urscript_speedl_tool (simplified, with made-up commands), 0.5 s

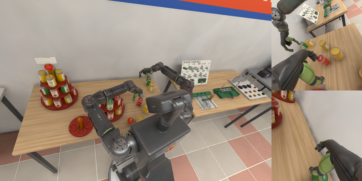R 221 813 975, -1 100 0, -83 -1 55, 63, tips 15 8 124, 24 86 126, 7 86 125, -10 40 66, -21 39 60. L 150 817 701, 0 100 -1, -69 -1 -72, 64, tips 15 -7 124, 24 -86 125, 6 -86 126, -10 -40 66, -21 -39 60. Base. Camera 972, 12 71 69, 99 -17 0

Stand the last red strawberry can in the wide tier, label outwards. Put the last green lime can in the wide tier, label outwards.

right: speedl(in_tool([-0.194, -0.044, 0.056, 0.01, -0.01, -0.12]), a=5)
right: rq_move(87)
right: set_thumb([0.000, 0.000, 0.000])
right: set_index([0.000, 0.000, 0.000])
right: set_middle([0.000, 0.000, 0.000])
right: set_ring([0.000, 0.000, 0.000])
right: set_little([0.000, 0.000, 0.000])
left: speedl(in_tool([0.003, -0.120, 0.056, 0.00, -0.01, 0.03]), a=5)
left: rq_move(85)
left: set_thumb([0.000, 0.000, 0.000])
left: set_index([0.000, 0.000, 0.000])
left: set_middle([0.000, 0.000, 0.000])
left: set_ring([0.000, 0.000, 0.000])
left: set_little([0.000, 0.000, 0.000])
set_base([0.000, 0.000, 0.000])
